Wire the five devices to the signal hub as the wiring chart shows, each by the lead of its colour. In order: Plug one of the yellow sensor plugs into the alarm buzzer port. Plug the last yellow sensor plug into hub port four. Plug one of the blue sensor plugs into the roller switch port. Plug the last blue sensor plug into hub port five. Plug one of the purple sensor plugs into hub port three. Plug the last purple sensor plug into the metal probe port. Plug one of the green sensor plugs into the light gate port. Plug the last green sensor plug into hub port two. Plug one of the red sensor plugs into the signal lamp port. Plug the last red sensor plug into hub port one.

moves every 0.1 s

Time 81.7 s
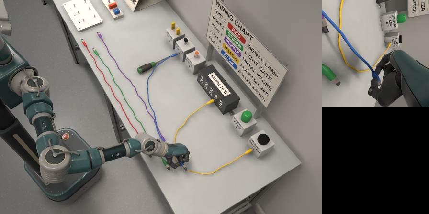C559 R524805371538580454578499562002t518534606i519558608m507545562r490543556l478542551e415743345

R487494555500482500500t501508496i501492496m500500501
R488495556500481500500t501506497i501494497
R488495556500481500500e507502503
R488495556501481500500t501507496i501493496
R487495555501482501500t501507497i501493497
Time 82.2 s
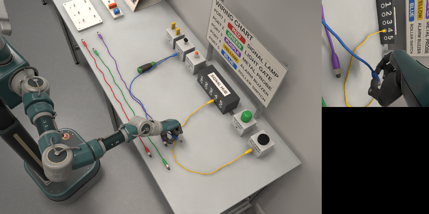C559 R518803399551580468554499584003t518534606i518559608m507545563r490543556l478542551e417743346

R487495555500481501500
R488495555500481500500
R488495555500481500500
R488494555500482500500
R487494555500481500500
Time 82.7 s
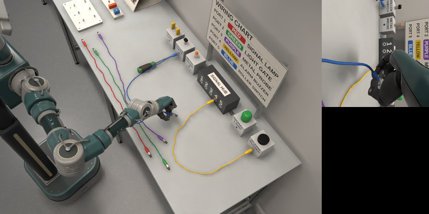C559 R513800427558580486525499597003t518534606i519558608m507545563r490543556l478542551e425744351

R488495554500481500500
R488495554501481500500t501508496i501493496
R488494555501481500500t501510495i501491495
R488494555500481500500t501511494i502489494
R488494554500482500500t502513493i503488493
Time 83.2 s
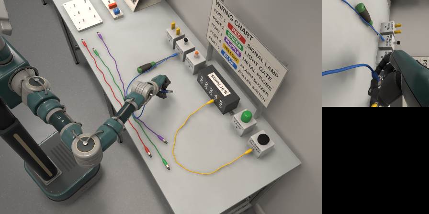C559 R508798456560580505492500600003t518534606i519558608m507545563r490543556l478542551e438750360

R488494554500482500500t502515492i503486491
R488494554500481500500t502516491i502485490
R488494554500481500500
R489494552501482500500t502517491i502483490e525509535
R490494548501484500500e521508534
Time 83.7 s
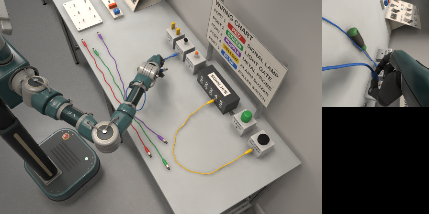C559 R503795483555580524461499592002t518534606i518558608m507545563r490543556l478542551e451757376

R492495539500487499500e517506530
R493498528500490500500
R495497516501494500500
Rt503516491i503485490
Rt502511494i501489493m500500499
